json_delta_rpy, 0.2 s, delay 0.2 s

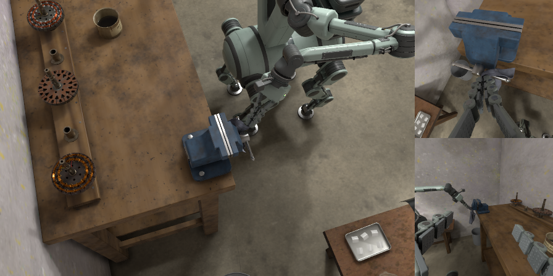R 370 -100 1141, 28 96 -7, 93 -29 -23, 116. L 373 517 965, 54 30 -78, 50 -87 0, 2. Camera 653 1028 2126, -10 -39 -91, -96 29 -2

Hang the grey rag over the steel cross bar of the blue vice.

{"left": {"position": {"x": -6.0, "y": 4.8, "z": -17.8}, "rotation": {"roll": 0.5, "pitch": -0.9, "yaw": -0.6}, "grip": 0.00}}
